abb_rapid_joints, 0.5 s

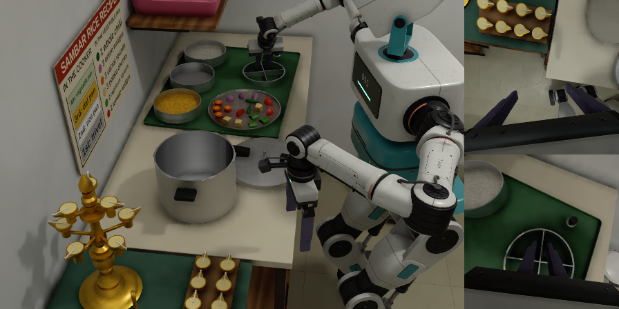R joints 61 101 -87 94 -117 64 98, 275 -728 25, -1 -47 -88, -100 3 0, 26. L joints 105 63 -98 119 -81 92 -125, 390 275 158, 0 0 -100, 0 -100 0, 128. Torso joints 301. Base. Camera 684 1256 1190, -11 -78 -62, -99 16 -3
T_ROB_R: MoveAbsJ [60.6,101.2,-87.5,94.1,-117.5,63.8,98.1], vmax, fine, tool0;
T_ROB_R: g_MoveTo 25.7;
T_ROB_L: MoveAbsJ [105.3,63.4,-97.9,118.8,-81.2,91.8,-124.9], vmax, fine, tool0;
T_ROB_L: g_MoveTo 128.0;
Set_torso [301.1];
Set_base [0.0,0.0,0.0];

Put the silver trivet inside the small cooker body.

T_ROB_R: MoveAbsJ [60.5,101.1,-87.6,94.0,-117.5,63.6,98.1], vmax, fine, tool0;
T_ROB_R: g_MoveTo 0.0;
